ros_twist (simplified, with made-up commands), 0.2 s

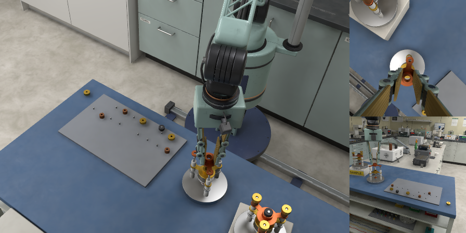R 842 59 1027, 0 0 -100, 36 -93 0, 27. Base. Camera 1555 172 1939, -65 -21 -73, -34 94 4

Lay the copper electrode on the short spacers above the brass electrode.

twist: {linear: {x: -0.001, y: 0.002, z: -0.031}, angular: {x: 0.00, y: 0.00, z: 0.00}}
gripper: {position: 0.000}
cmd_vel: {linear: {x: 0.000, y: 0.000}, angular: {z: 0.00}}
